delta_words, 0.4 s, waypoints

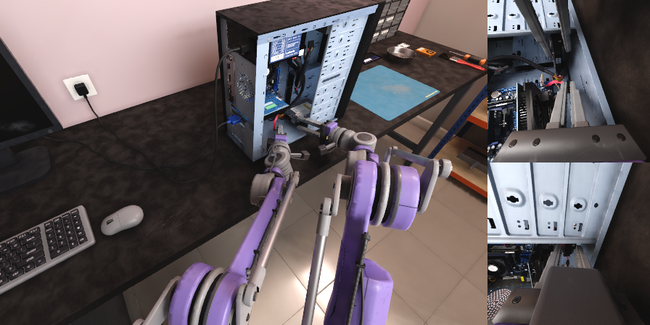R 211 561 712, -65 20 73, 13 98 -15, 28. L 132 569 687, 13 21 97, -3 98 -21, 5. Camera 1474, 0 74 68, 100 0 0

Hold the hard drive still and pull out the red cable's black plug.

R right 0 tipright 1 open 16 L right 0 tipaway 0 open 21
